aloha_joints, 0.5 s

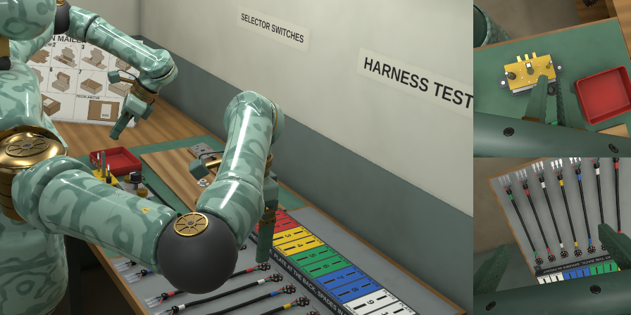R joints 102 72 -80 124 145 -127 98, 380 -322 233, 0 0 -100, 0 100 0, 110. L joints 124 49 -129 105 157 -122 63, 376 327 171, -48 22 -85, 41 91 0, 13. Torso joints 333. Base. Camera -77 -1044 764, 47 78 -41, 87 -49 6
[2.167, 0.849, -2.259, 1.825, 2.742, -2.121, 1.105, 0.12, 1.789, 1.256, -1.397, 2.159, 2.529, -2.210, 1.711, 1.00, 0.333, 0.000, 0.000, 0.000]

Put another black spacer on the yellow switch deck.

[2.162, 1.024, -2.253, 1.935, 2.747, -2.125, 1.291, 0.07, 1.793, 1.256, -1.397, 2.161, 2.533, -2.214, 1.716, 1.00, 0.332, 0.000, 0.000, 0.000]
